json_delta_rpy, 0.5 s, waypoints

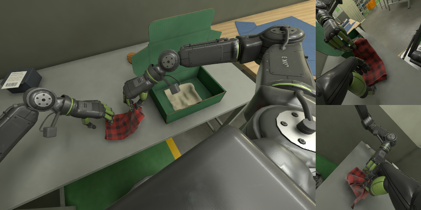R 388 -124 132, 4 22 -97, 20 95 22, 0, tips 20 40 123, 22 55 127, 3 46 125, -12 47 121, -27 49 109. L 420 13 74, -1 0 -100, 25 97 -1, 48, tips 15 -15 124, 21 -78 125, 4 -78 125, -13 -79 122, -27 -81 109. Base. Head -33 55. Camera 83 -40 584, 48 -31 -82, -54 -84 0

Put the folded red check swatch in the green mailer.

{"right": {"position": {"x": -3.6, "y": -11.2, "z": -9.7}, "rotation": {"roll": 1.3, "pitch": -0.2, "yaw": -1.3}, "thumb": {"thumb_x": 1.2, "thumb_y": 35.5, "thumb_z": -20.3}, "index": {"index_x": -3.9, "index_y": -27.7, "index_z": -13.2}, "middle": {"middle_x": 3.0, "middle_y": -10.7, "middle_z": -6.7}, "ring": {"ring_x": 0.0, "ring_y": 0.8, "ring_z": 0.0}, "little": {"little_x": -0.3, "little_y": 0.8, "little_z": 0.0}}, "left": {"position": {"x": -1.9, "y": -38.6, "z": -44.4}, "rotation": {"roll": -0.2, "pitch": -0.3, "yaw": -2.1}, "thumb": {"thumb_x": 0.1, "thumb_y": 0.6, "thumb_z": 0.0}, "index": {"index_x": -0.1, "index_y": 0.5, "index_z": 0.0}, "middle": {"middle_x": 0.0, "middle_y": -0.1, "middle_z": 0.0}, "ring": {"ring_x": 0.0, "ring_y": -0.2, "ring_z": 0.0}, "little": {"little_x": 0.1, "little_y": -0.2, "little_z": 0.0}}, "base": {"forward": -0.2, "left": -0.1, "turn_left": 0.0}}
